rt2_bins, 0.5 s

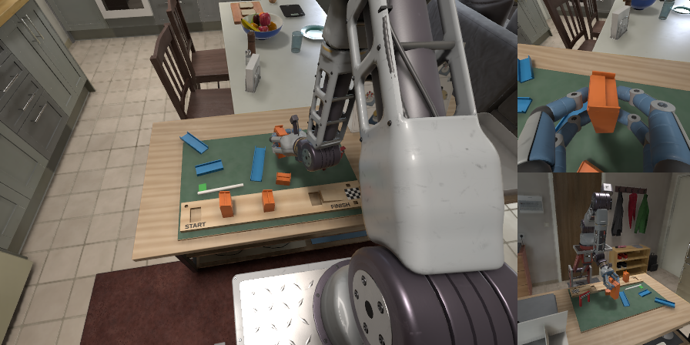R 713 20 143, 80 18 -58, 22 -97 1, 29, tips 18 -23 145, 18 23 146, -18 23 146, -18 -23 146. Base. Head -8 55. Camera 170 180 736, 57 -8 -82, -14 -99 0

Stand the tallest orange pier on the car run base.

0 90 213 134 128 128 111 226 128 128 128 128 128 128 128 128 128 128 128 128 128 128 128 128 128
